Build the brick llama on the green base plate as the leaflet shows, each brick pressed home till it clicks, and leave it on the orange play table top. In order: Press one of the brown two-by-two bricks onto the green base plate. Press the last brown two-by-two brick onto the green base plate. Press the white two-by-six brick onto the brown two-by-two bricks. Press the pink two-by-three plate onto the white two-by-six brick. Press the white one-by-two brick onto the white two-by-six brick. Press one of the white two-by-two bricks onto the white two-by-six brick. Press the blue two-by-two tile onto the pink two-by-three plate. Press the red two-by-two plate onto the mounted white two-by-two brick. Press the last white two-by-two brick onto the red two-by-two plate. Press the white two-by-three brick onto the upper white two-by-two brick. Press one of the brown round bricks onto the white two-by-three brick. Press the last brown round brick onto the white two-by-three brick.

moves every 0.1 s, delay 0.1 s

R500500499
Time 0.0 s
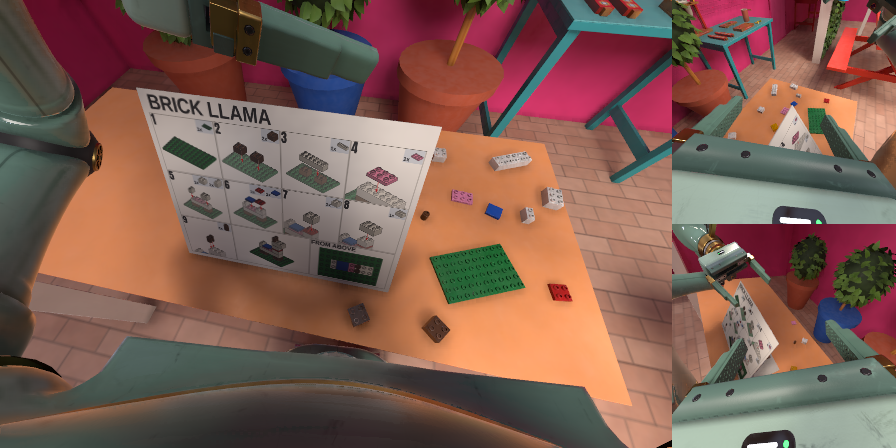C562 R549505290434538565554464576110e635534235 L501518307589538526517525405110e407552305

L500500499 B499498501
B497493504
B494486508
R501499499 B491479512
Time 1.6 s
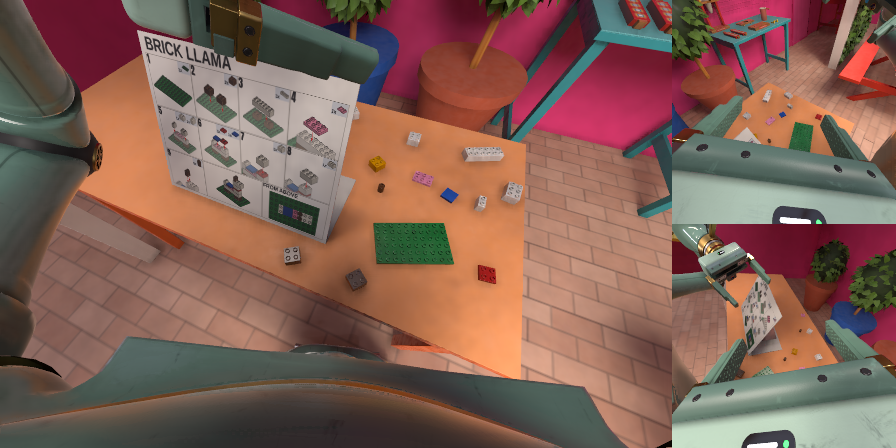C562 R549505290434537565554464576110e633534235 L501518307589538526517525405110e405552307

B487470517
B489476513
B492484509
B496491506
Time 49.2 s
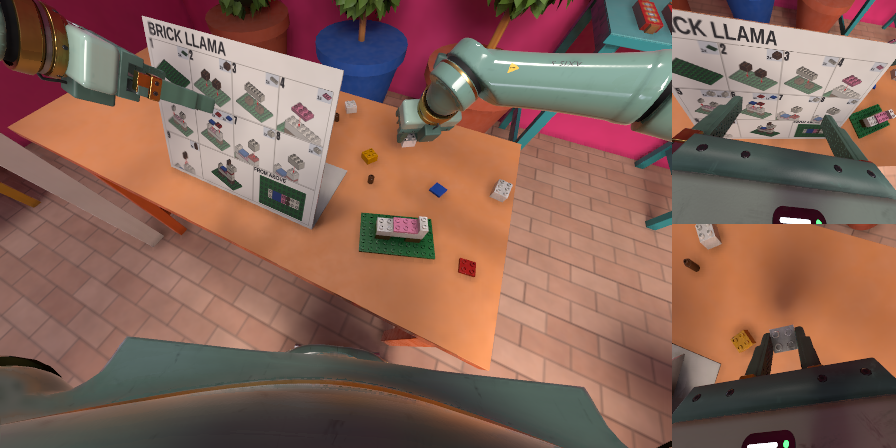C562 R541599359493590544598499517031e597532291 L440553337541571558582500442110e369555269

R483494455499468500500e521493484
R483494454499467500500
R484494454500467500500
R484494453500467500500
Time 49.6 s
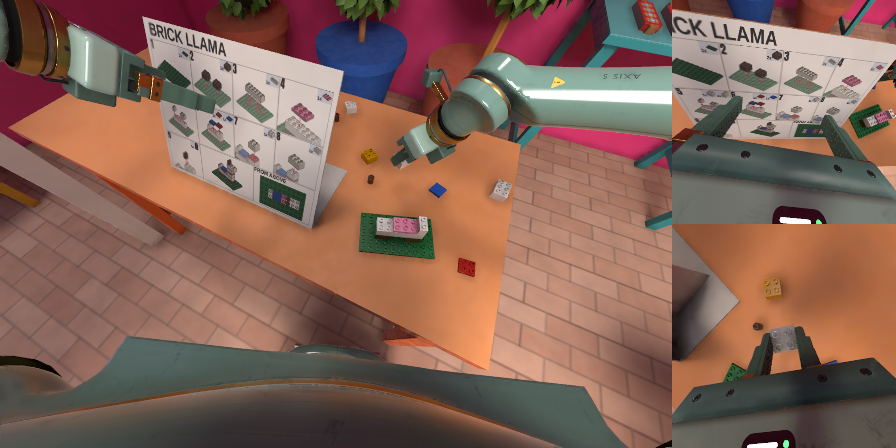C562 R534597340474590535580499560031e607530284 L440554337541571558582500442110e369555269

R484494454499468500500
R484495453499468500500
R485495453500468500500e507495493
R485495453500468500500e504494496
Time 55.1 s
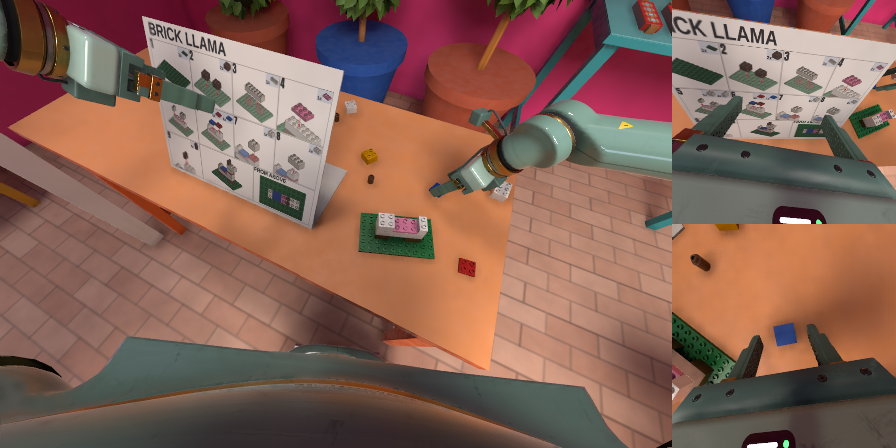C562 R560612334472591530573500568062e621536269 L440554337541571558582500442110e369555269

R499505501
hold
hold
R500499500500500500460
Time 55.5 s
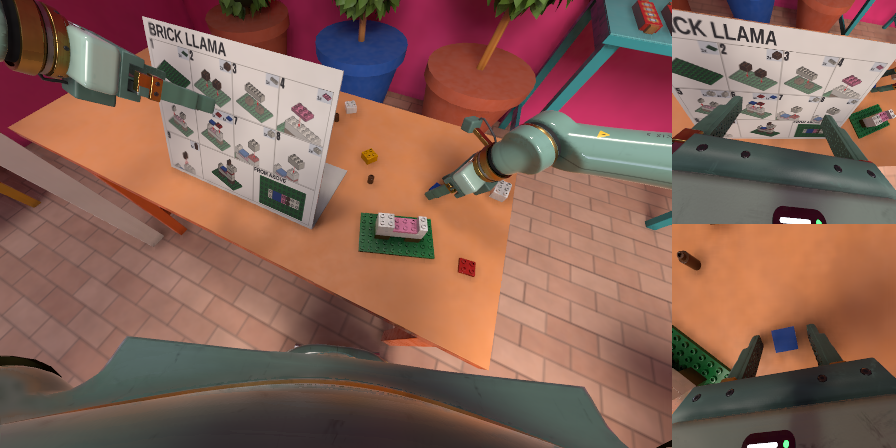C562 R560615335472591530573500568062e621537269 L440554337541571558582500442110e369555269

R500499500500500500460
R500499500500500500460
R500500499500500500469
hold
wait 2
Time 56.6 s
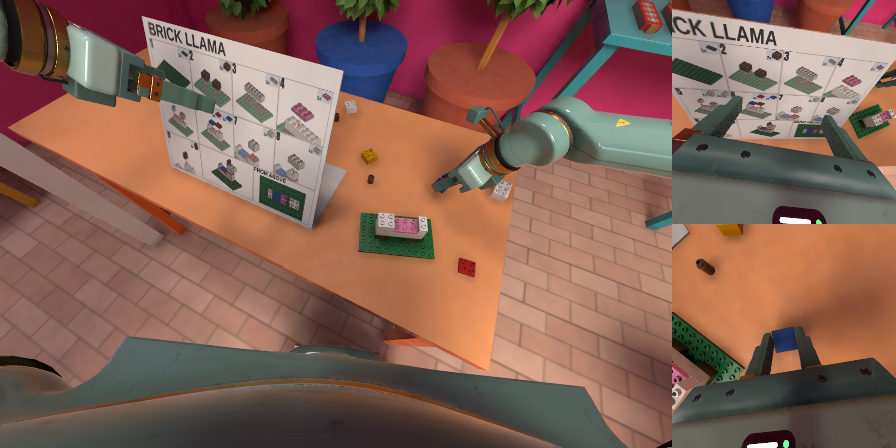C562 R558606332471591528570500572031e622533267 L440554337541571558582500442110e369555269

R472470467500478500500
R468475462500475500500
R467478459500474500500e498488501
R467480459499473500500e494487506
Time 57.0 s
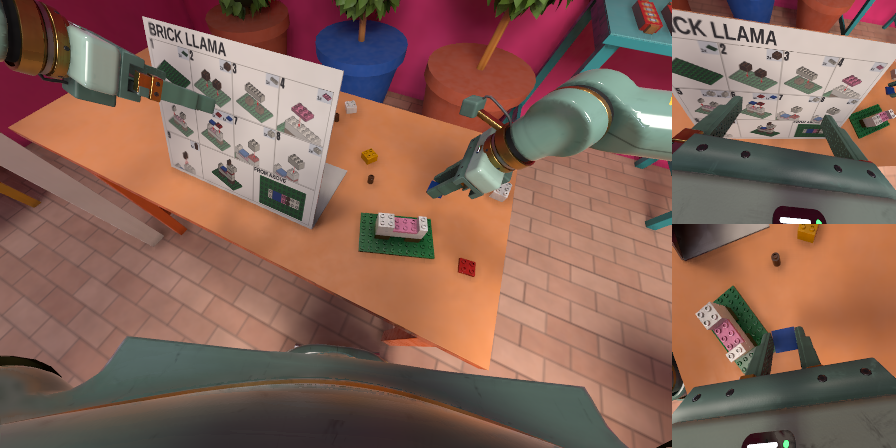C562 R547595319464591519546499589031e623529266 L440554337541571558582500442110e369555269

R468488460499474500500e494491508
R471497464499477500500e492496511
R482510477500485500500
R492519490500493500500
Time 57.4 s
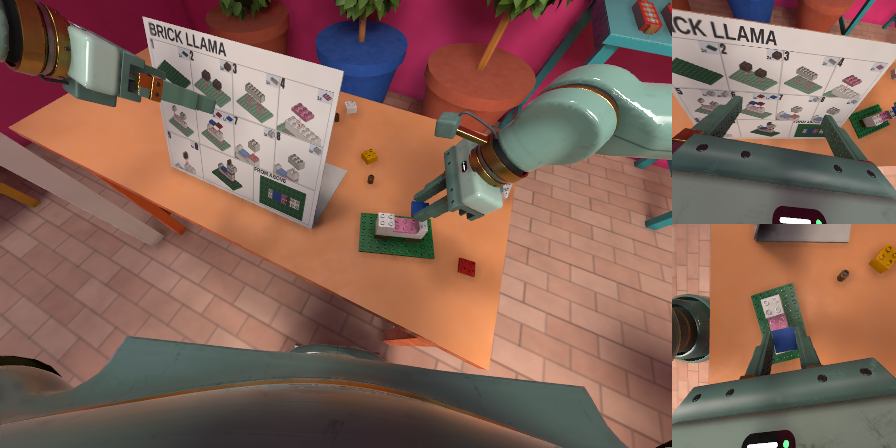C562 R534593304460592505511500599031e620526270 L440554337541571558582500442110e369555269

R498515497
hold
R500500499
hold
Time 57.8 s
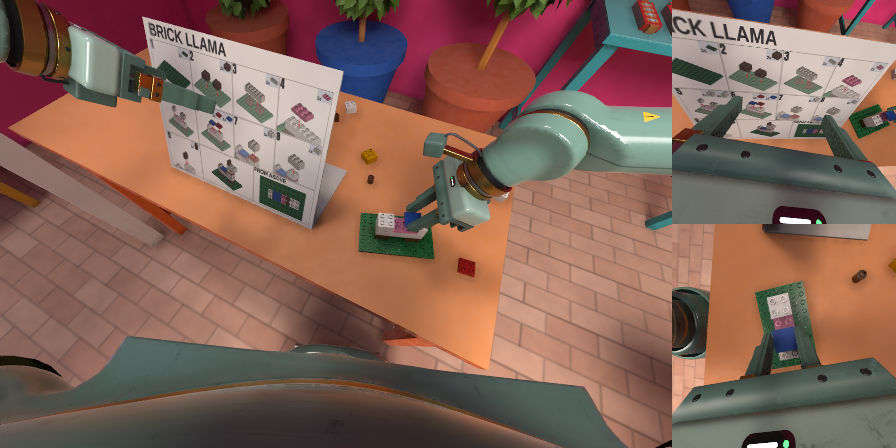C562 R534597303460591504510500600031e619528271 L440554337541571558582500442110e369555269

R500500500
hold
R500500500
R499503500
R499506500500500501500
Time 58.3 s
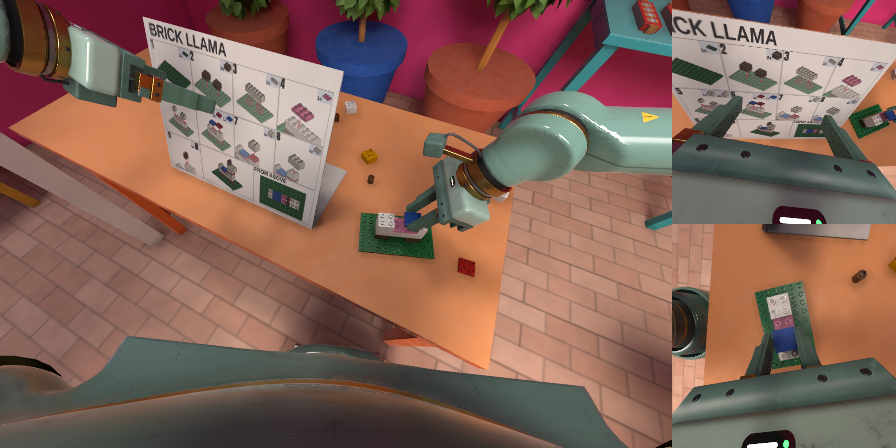C562 R534597303460591504510500600031e619528271 L440554337541571558582500442110e369555269

R500508500
R501509500
R501507500
R500505500
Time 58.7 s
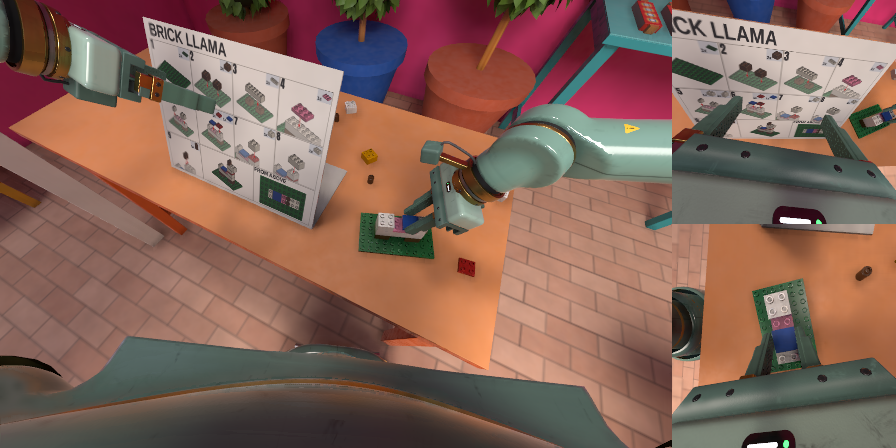C562 R534601303459591504510500600031e619530271 L440554337541571558582500442110e369555269

R500505499
R500507499
R500507499
hold
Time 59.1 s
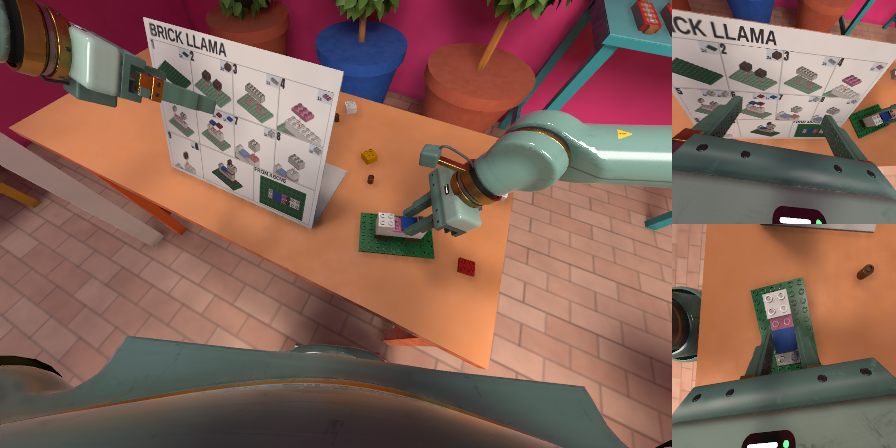C562 R534602303459591504510500600031e619531272 L440554337541571558582500442110e369555269

hold
R500507499
R500509499
hold
hold
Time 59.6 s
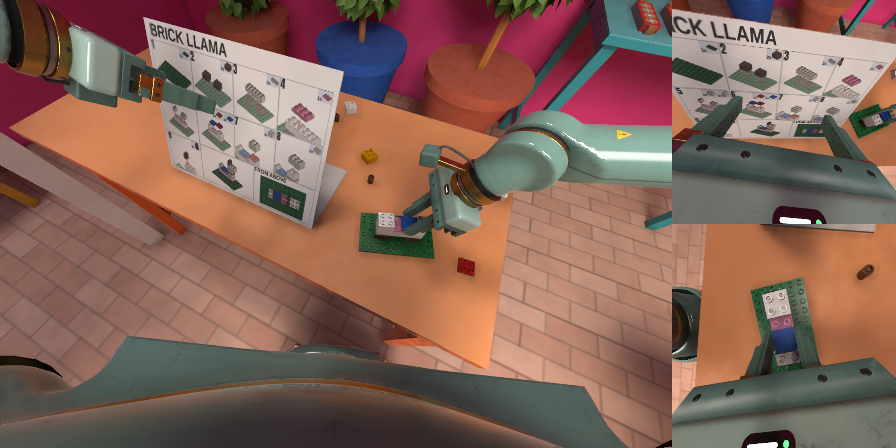C562 R534602304458591505510499600031e620532272 L440554337541571558582500442110e369555269

hold
R500505499
R500501499
R500501499499500499500
hold
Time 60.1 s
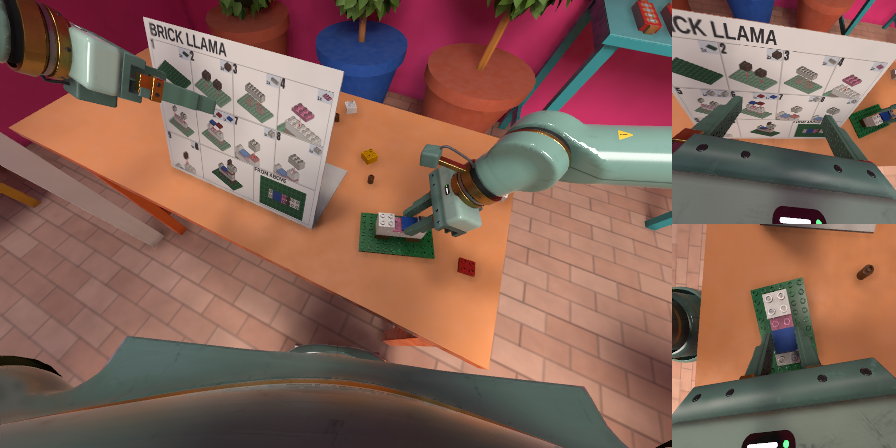C562 R534602303459591504510499600031e620531271 L440554337541571558582500442110e369555269

R500500498 L500499499
R500501498
R500504499
R500506500
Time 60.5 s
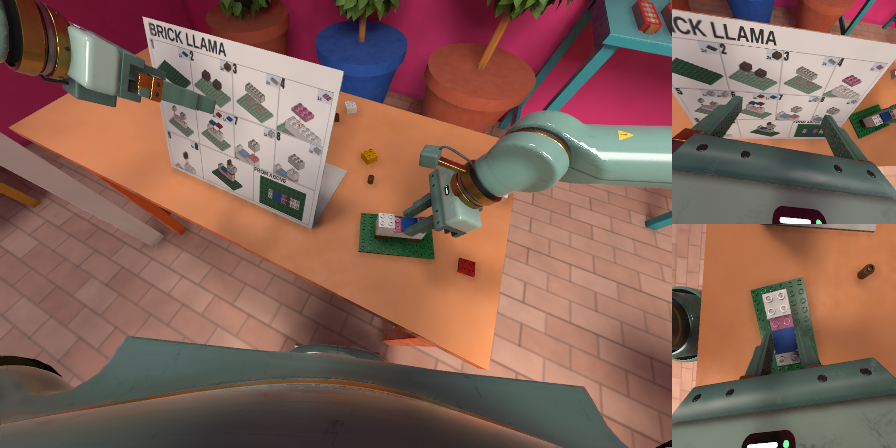C562 R534602303459591504510500600031e619531271 L440554337541571558582500442110e369555269

R500507500
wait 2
R500504500
R500501500
R500501499
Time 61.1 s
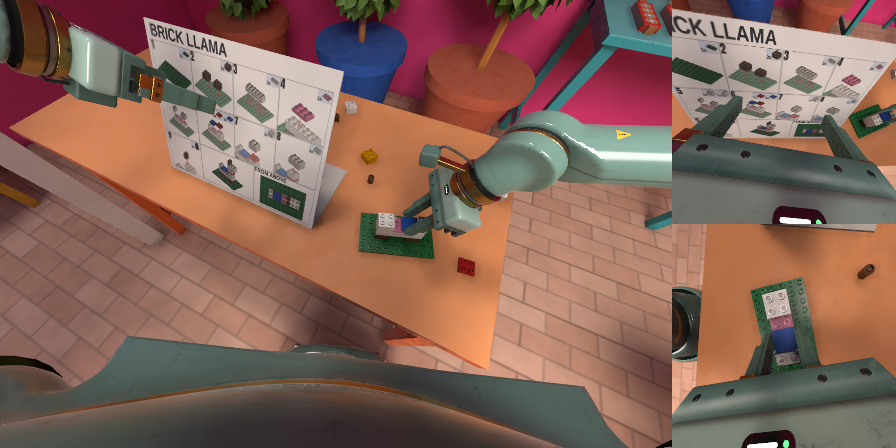C562 R534602303459591504510500600031e619532272 L440554337541571558582500442110e369555269

R500501498
R499501498
R499501499
R499501501
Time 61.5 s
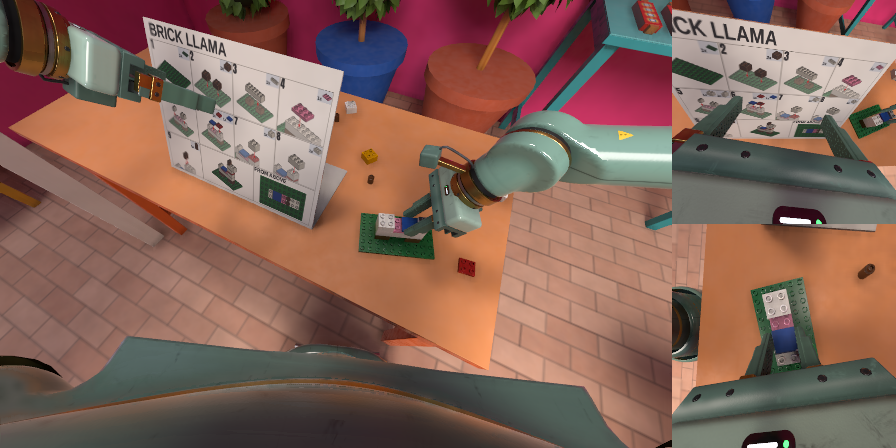C562 R534602303459591504510500600031e619532271 L440554337541571558582500442110e369555269

R500501501
R502501500
hold
hold
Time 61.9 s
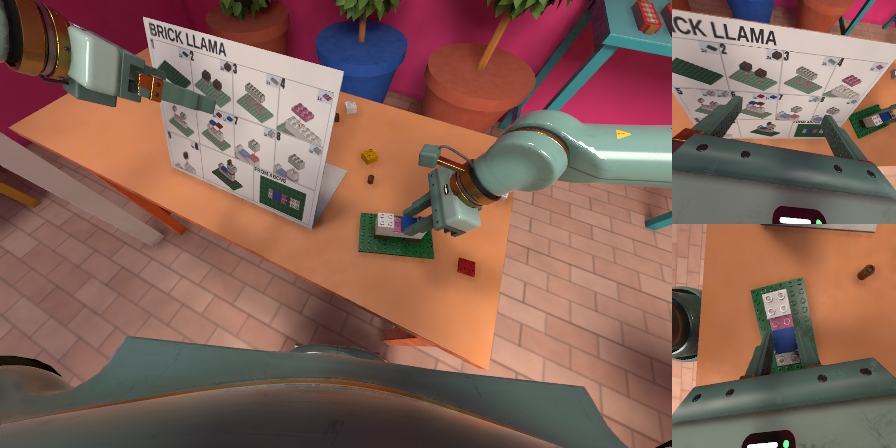C562 R534602303459591504510500600031e620532271 L440554337541571558582500442110e369555269

R500501499
R499504499
R499506499
R500507499
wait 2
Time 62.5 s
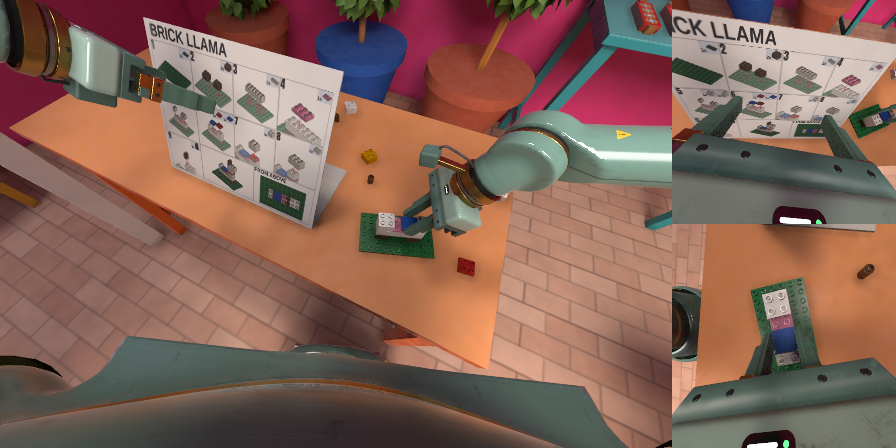C562 R534602304459591504510500600031e620532272 L440554337541571558582500442110e369555269

hold
R500504499
R500501499
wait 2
R500500498
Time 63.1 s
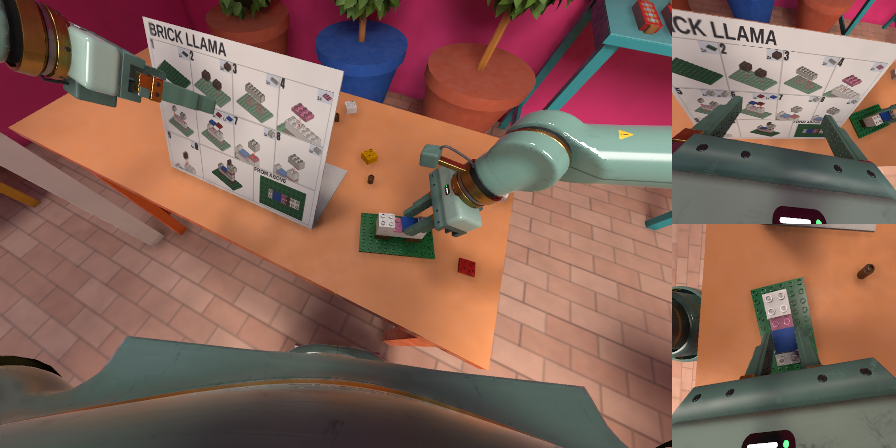C562 R534602303459591504510500600031e619532271 L440554337541571558582500442110e369555269

R500501498
R500503499
R500506500e498499503
R500507500
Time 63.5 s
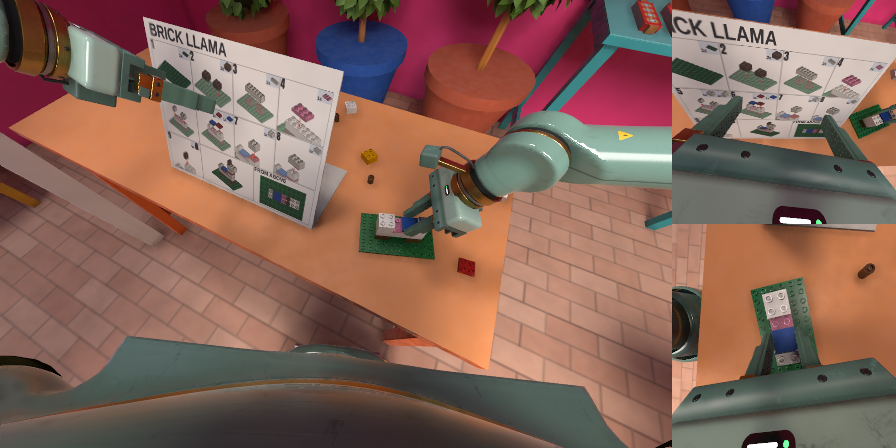C562 R534602303459591504510500600031e619531272 L440554337541571558582500442110e369555269

hold
hold
R500504500
R500501499
hold
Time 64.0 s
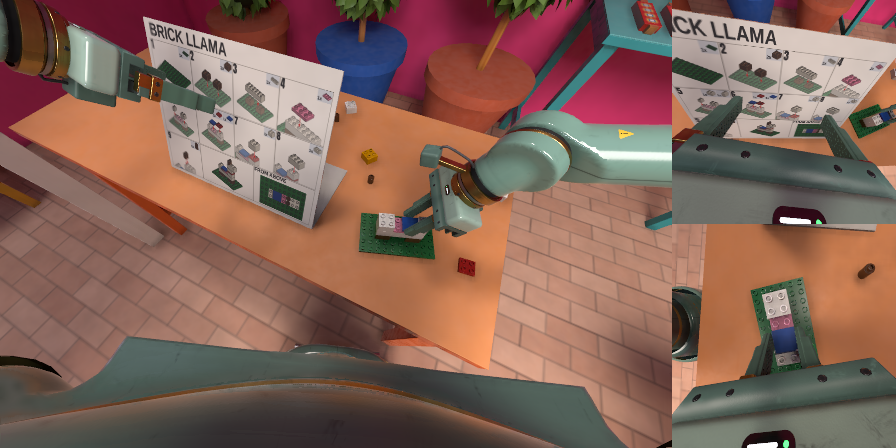C562 R534602303459591504510500600031e619531271 L440554337541571558582500442110e369555269

R500501498
R499501498
R499501499
R499501501
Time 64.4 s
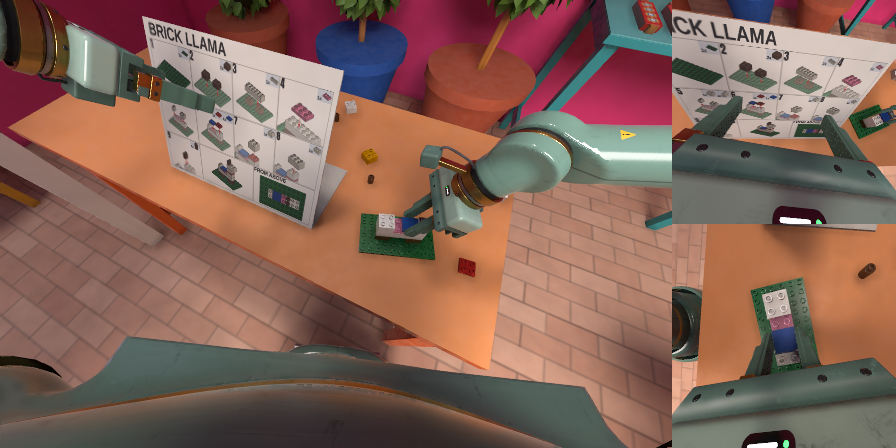C562 R534602303459591504510500600031e619531271 L440553337541571558582500442110e369555269

R500501501
R502501500
hold
hold
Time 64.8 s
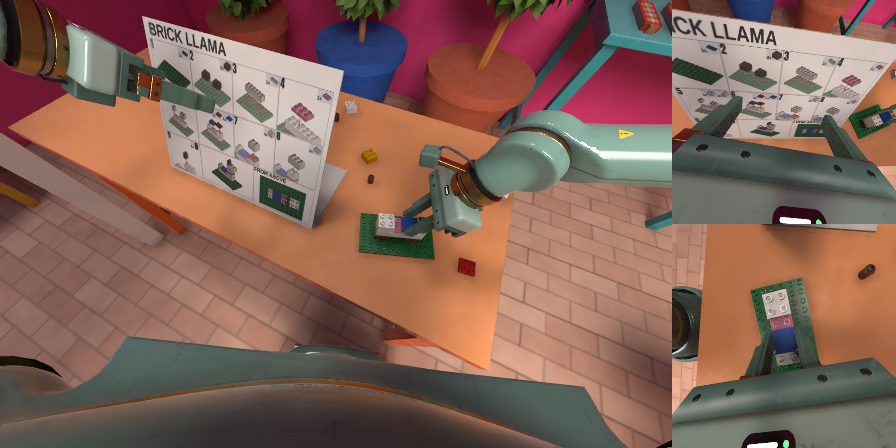C562 R534602303459591504510500600031e619531271 L440554337541571558582500442110e369555269

R500501499
R500504499
R500506499
R500507499
hold
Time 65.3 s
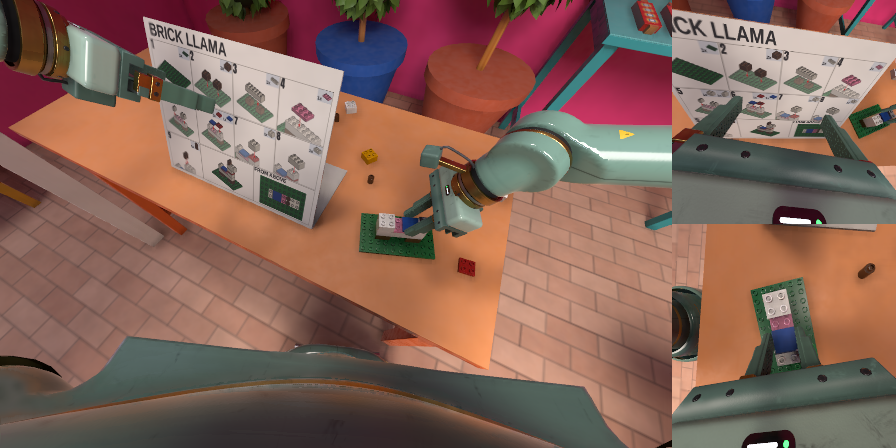C562 R534602303459591504510500600031e620531271 L440554337541571558582500442110e369555269

hold
R500504499
R500501499
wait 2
R500501498
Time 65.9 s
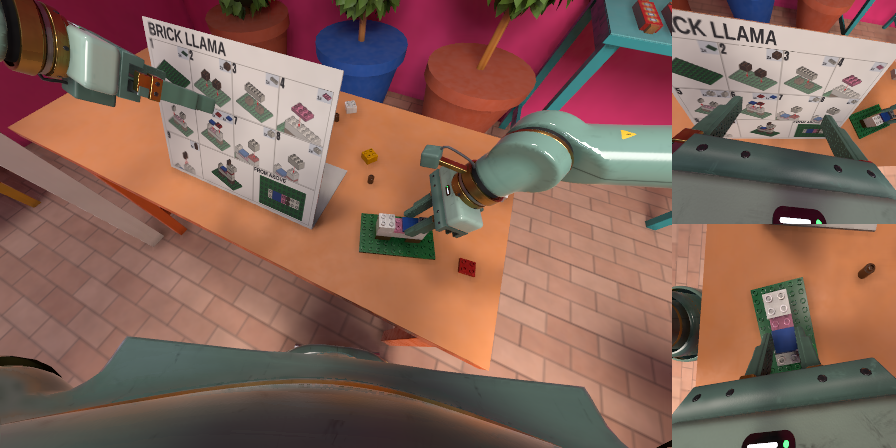C562 R534602303459591504510500600031e619531271 L440553337541571558582500442110e369555269

hold
R500504499
R500506500
R500507500
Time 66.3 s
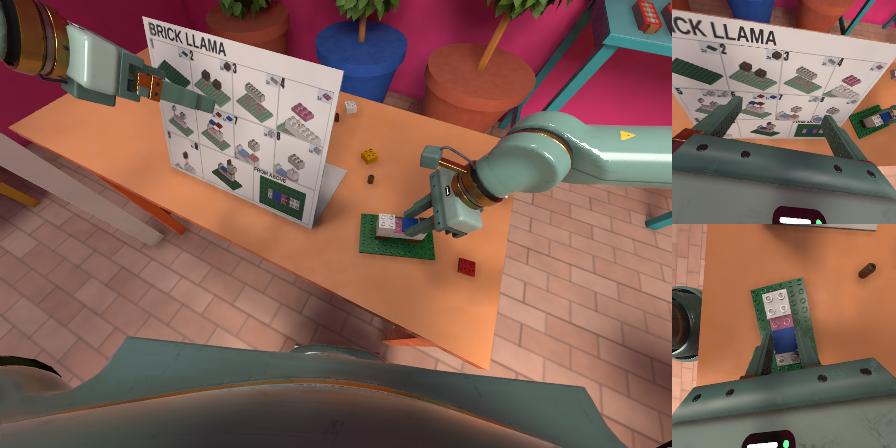C562 R534602303459591504510500600031e620531271 L440553337541571558582500442110e369555269

hold
hold
R500504500
R500501499
R500501498
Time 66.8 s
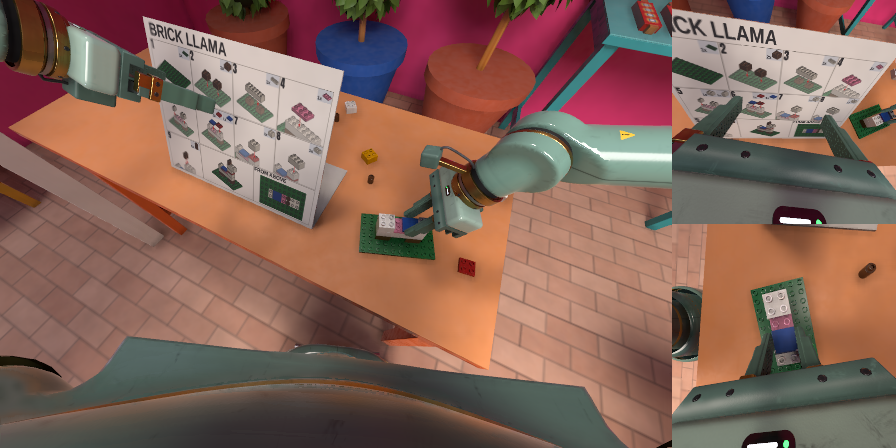C562 R534602303459591504510500600031e620531271 L440554337541571558582500442110e369555269

R500501497
R499501498
R498501500
R499501502
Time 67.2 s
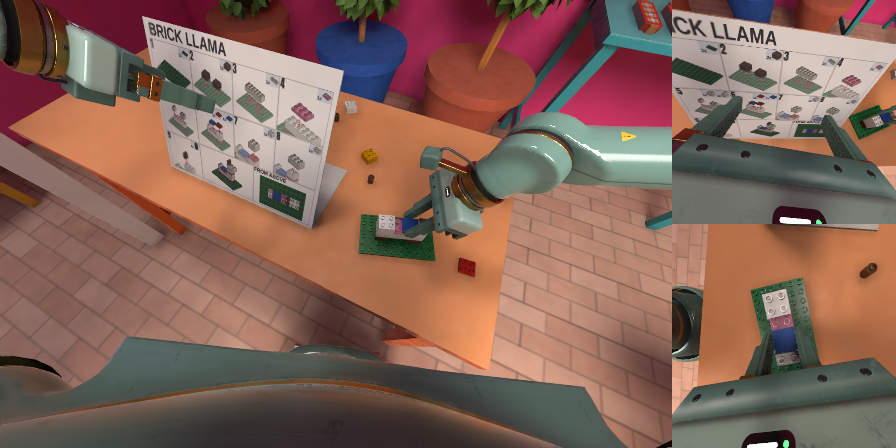C562 R533602302459591504510500600031e620531271 L440553337541571558582500442110e369555269

R501501503
R503501501
R503501499
hold
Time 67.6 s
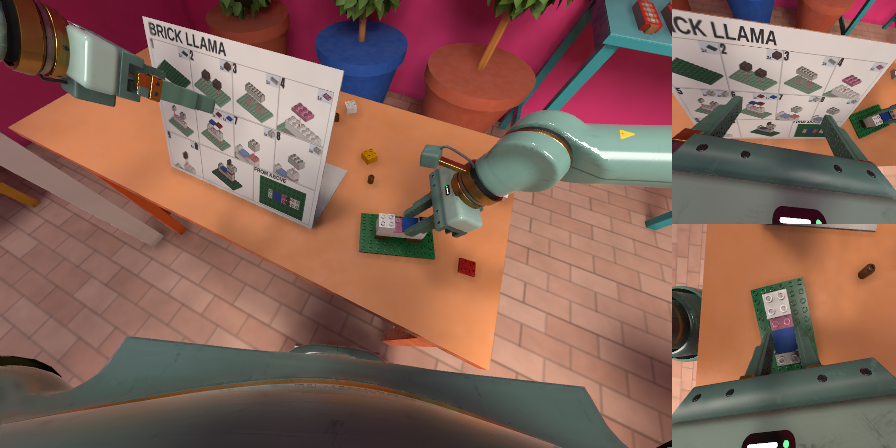C562 R534602303459591504510500600031e620531271 L440554337541571558582500442110e369555269

R499501498
R499504499
R499506499
R500507499
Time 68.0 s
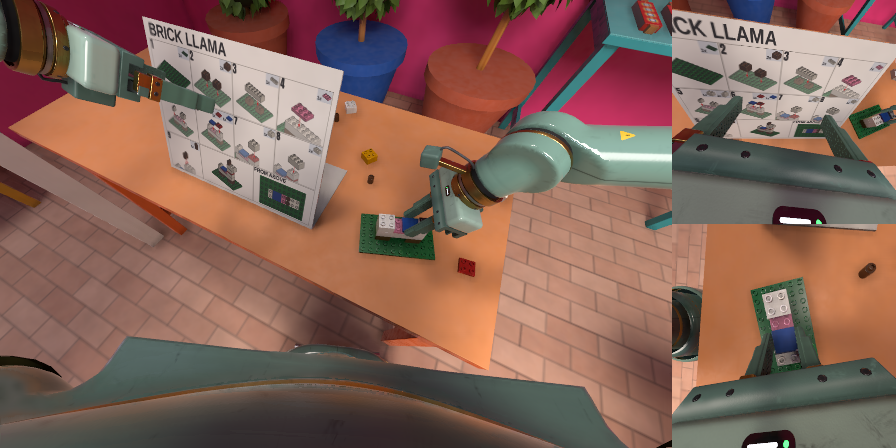C562 R534602303459591504510500600031e620531271 L440553337541571558582500442110e369555269

hold
hold
R500504499
R500501499
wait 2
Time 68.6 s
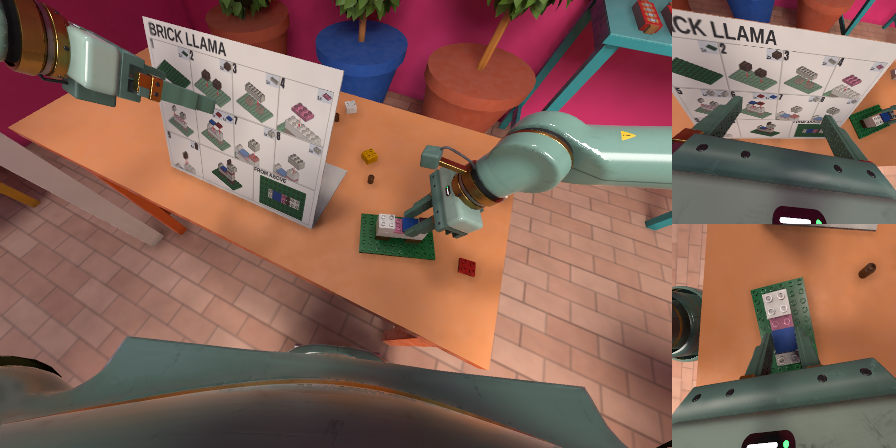C562 R534602302459591504510500600031e620531271 L440554337541571558582500442110e369555269

R500501498
hold
R500504499
R500506500
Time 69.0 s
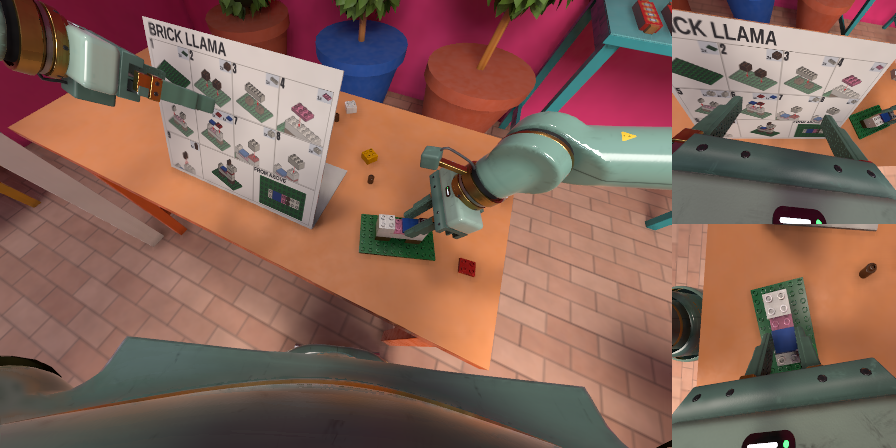C562 R534602302459591504510500600031e620531271 L440553337541571558582500442110e369555269

R500507500
hold
hold
R500504500
R500501499
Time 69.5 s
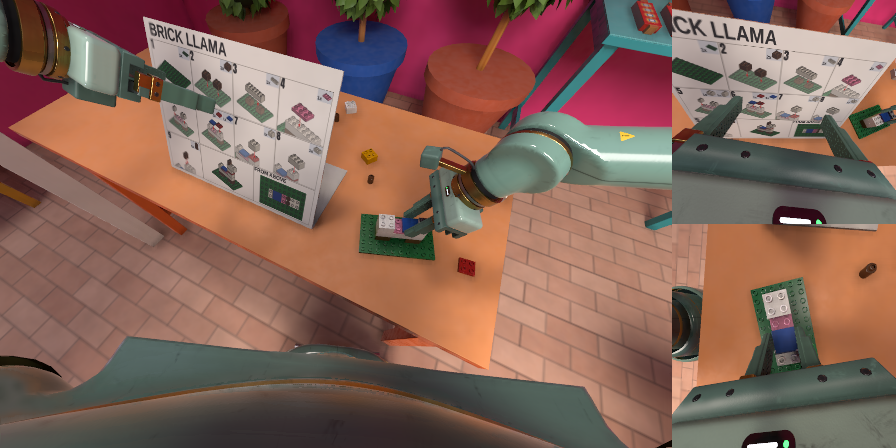C562 R534602302459591504510500600031e620531271 L440554337541571558582500442110e369555269

R500501498
R500501497
R499501498
R498501500
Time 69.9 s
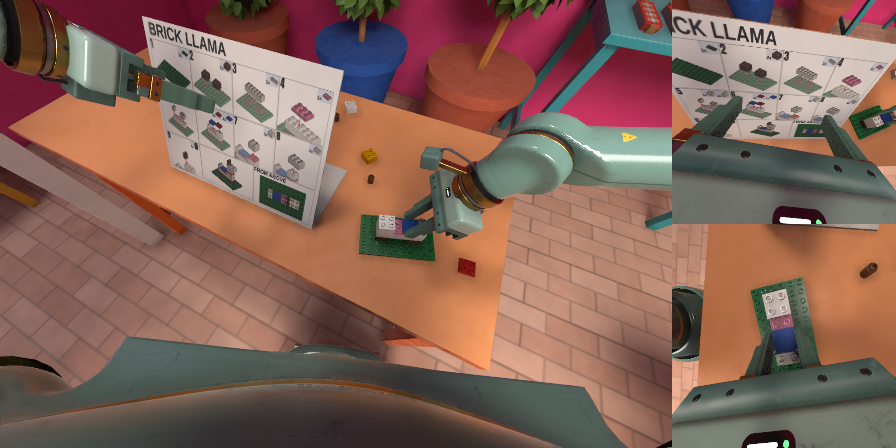C562 R534602302459591504510500600031e620531271 L440553337541571558582500442110e369555269

R499501502
R501501503
R503501501
R504501499
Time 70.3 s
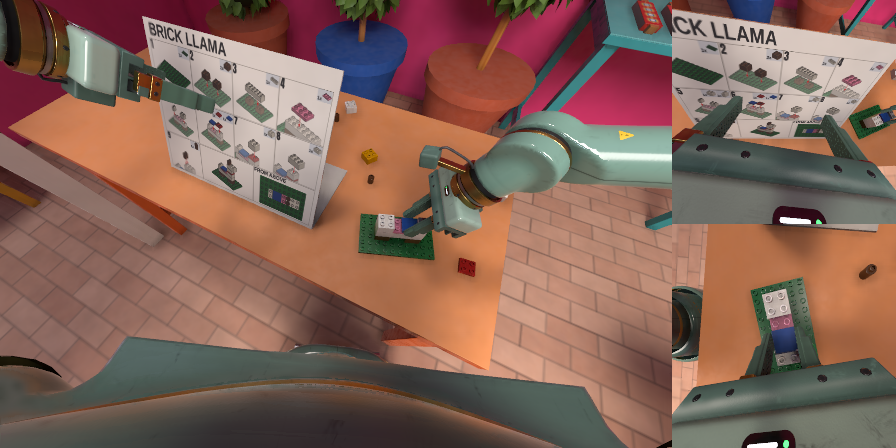C562 R534602303459591504509500600031e619531271 L440553337541571558582500442110e369555269

R501501498
R499501498
R498504499
R499506499
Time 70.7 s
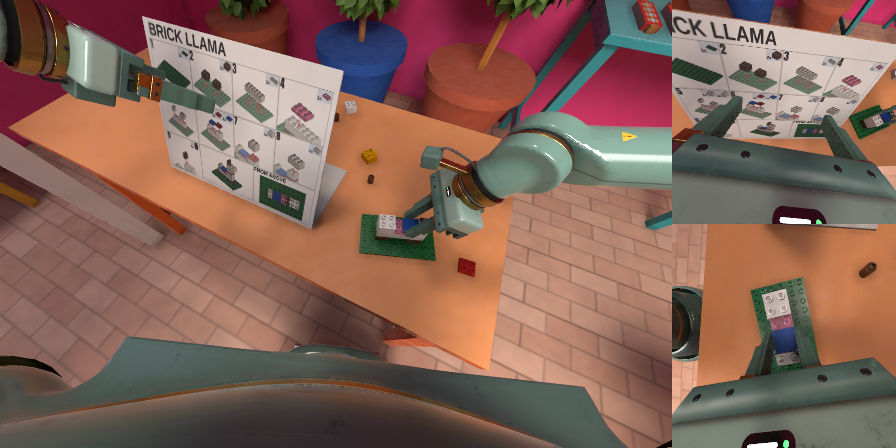C562 R534602302459591504510500600031e620531271 L440554337541571558582500442110e369555269

R500507499
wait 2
R500503499
R500501500499499500515
R500500500
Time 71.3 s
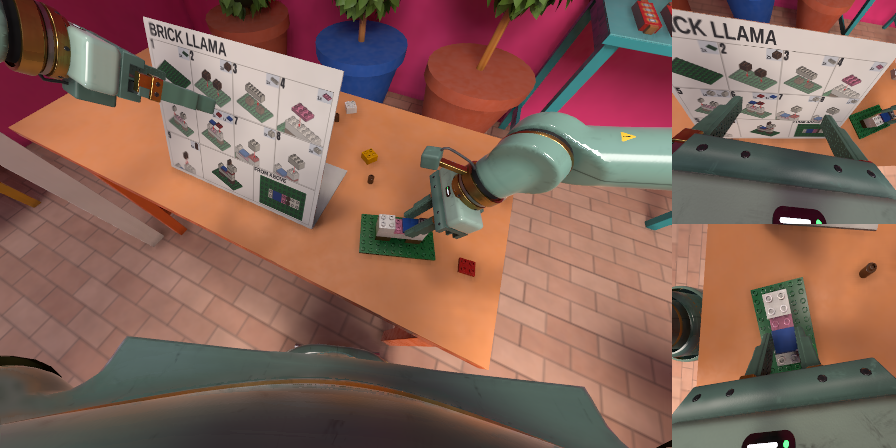C562 R534602302459591504510500600031e620531271 L440554337541571558582500442110e369555269

R500499500500500500500
hold
R500497499
R501486499e500490498
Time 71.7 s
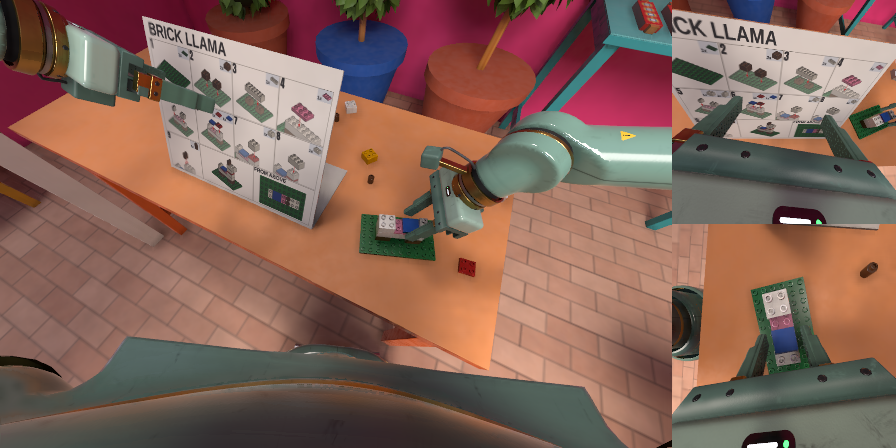C562 R534602302459591503509500600046e620532271 L440553337541571558582500442110e369555269

R504475497500501500516
R517475490500504499500
R531485483500507499500
R541502479500509499500
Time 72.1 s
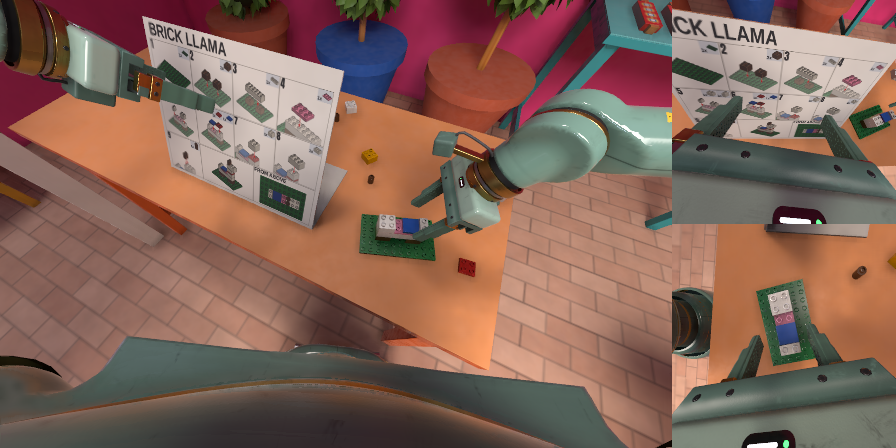C562 R539593300460591505513500599062e626527261 L440554337541571558582500442110e369555269

R544517477499510498500
R544524477499510498500
R542524477499510498500
R535520480499508498500
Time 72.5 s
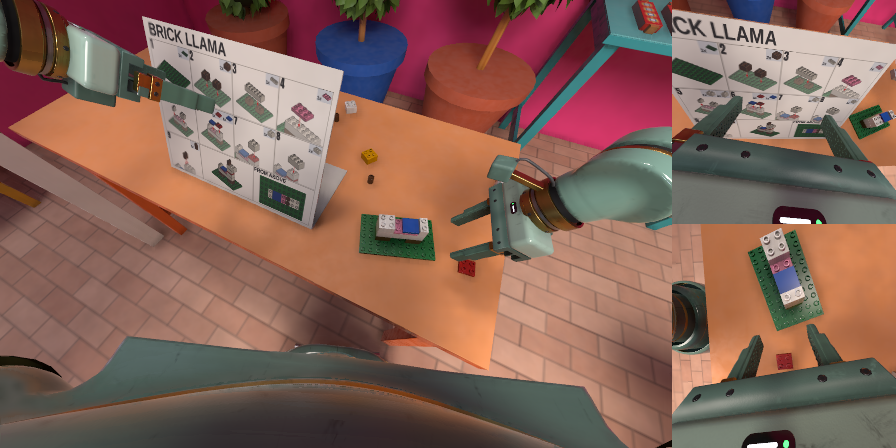C562 R555598292462592510526500597062e633532244 L440554337541571558582500442110e369555269

R527515485500506498500
R514509492
R505503497499501499500
hold
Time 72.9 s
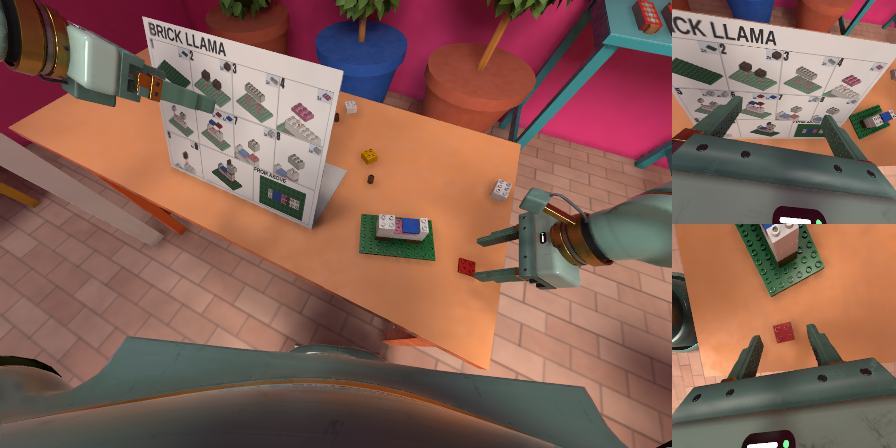C562 R566605285464592513534500594062e635537228 L440554337541571558582500442110e369555269

hold
R498509499500499500500
R495518499500497500500
R494521499
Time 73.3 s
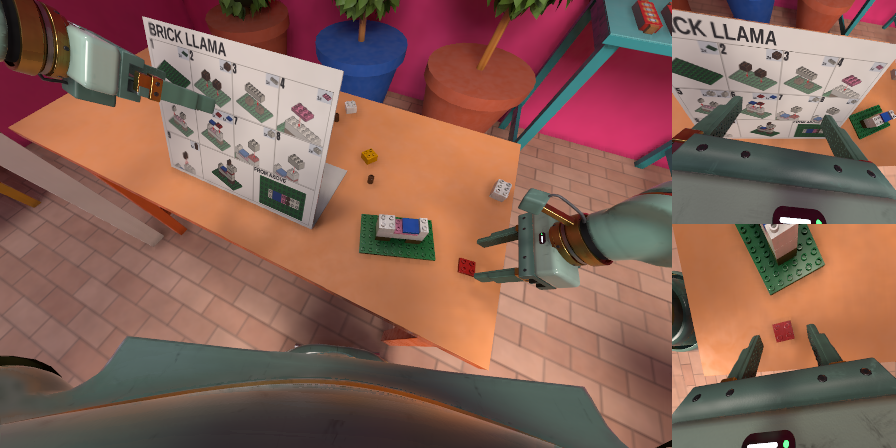C562 R566606285465593512534500594062e635537229 L440554337541571558582500442110e369555269

R495519500
R497512501
R499505500
hold
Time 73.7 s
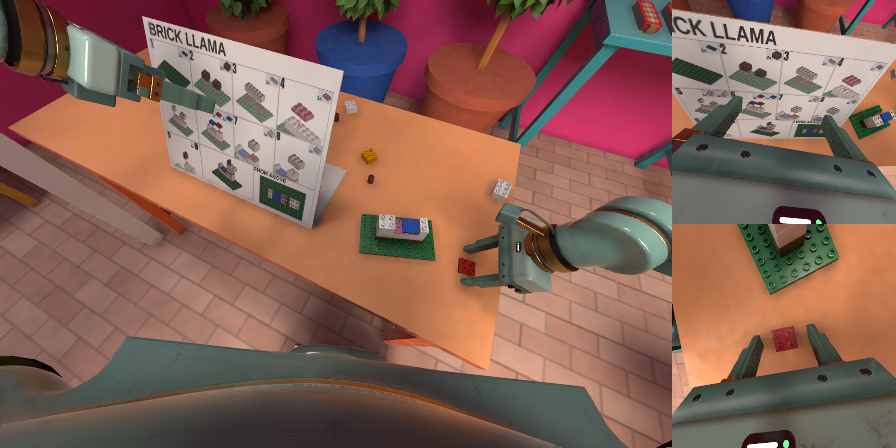C562 R564614285464593511532501595062e635538235 L440554337541571558582500442110e369555269

hold
R500499500501500500460
R500500500500500500460
R500500499500500500460
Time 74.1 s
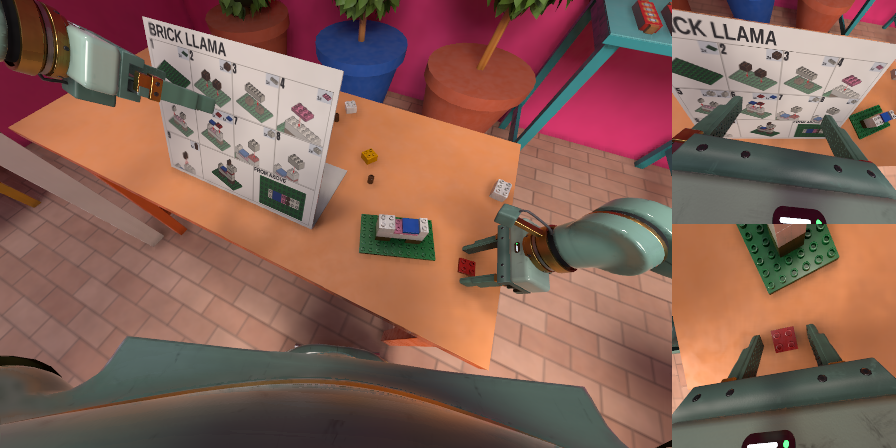C562 R564614285464593512532500595034e635538234 L440554337541571558582500442110e369555269

R500500499500500500490
R500500499500500500490
R500500500500500500490
hold
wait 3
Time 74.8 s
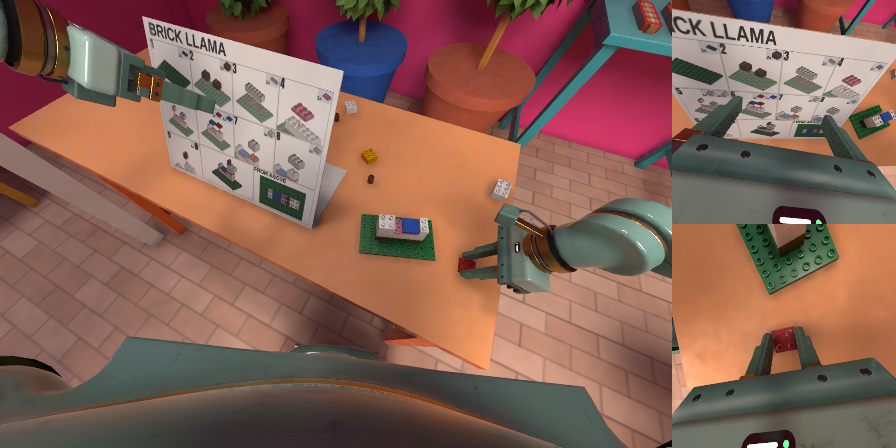C562 R564614285464593512532500595031e635538234 L440554337541571558582500442110e369555269

R499488499
R497475500500499500500
R489464504500498500500
R480462508500497500500
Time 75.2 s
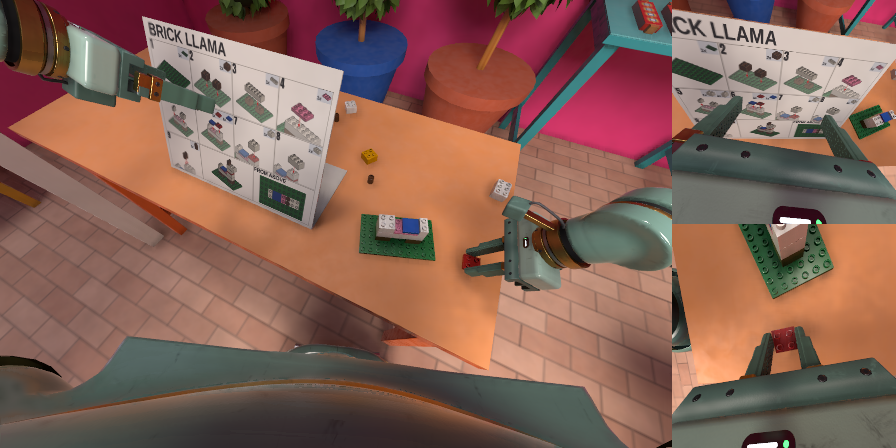C562 R563608286464593512532500595031e635537233 L440554337541571558582500442110e369555269

R469468514500495500500e492482540
R461477518500494500500
R457482519500493500500
R455483516500493501500
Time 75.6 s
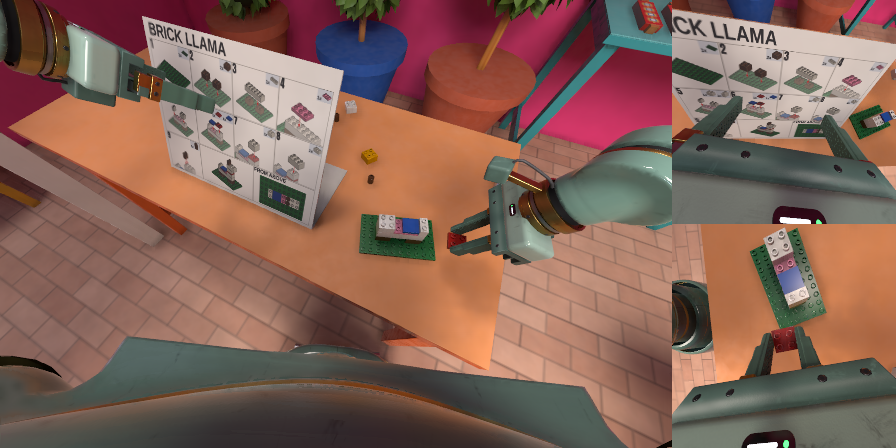C562 R549595292465593509524500597031e631531248 L440554337541571558582500442110e369555269

R454483517500493501500
R455486517500493501500
R458494517500493501500e467492541
R463504515500494501500e468497535
